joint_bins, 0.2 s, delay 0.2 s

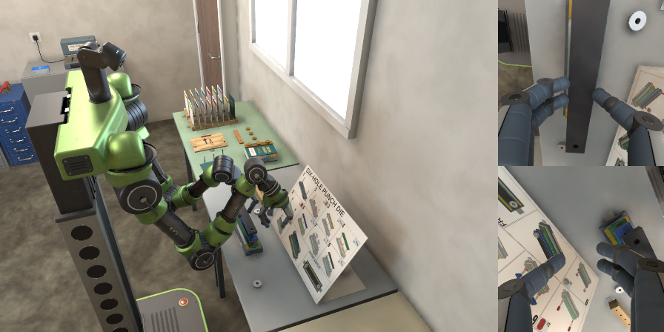R joints -10 18 127 -27 -111 -156, 516 -191 982, 0 1 -100, -85 52 0, 38, tips 0 -28 145, 12 27 147, -12 27 147. L joints -43 15 122 -27 -104 -152, 442 -45 938, 0 1 -100, 100 0 0, 27, tips 0 22 145, 12 -21 147, -12 -21 146. Torso joints 549. Base. Camera 131 -1116 1935, 25 78 -57, 95 -32 -2

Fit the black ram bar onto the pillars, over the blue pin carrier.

128 128 128 128 128 128 76 128 128 128 128 128 128 128 128 128 128 126 128 128 130 129 24 128 128 128 128 128 128 128 128 128 128 128 128 128
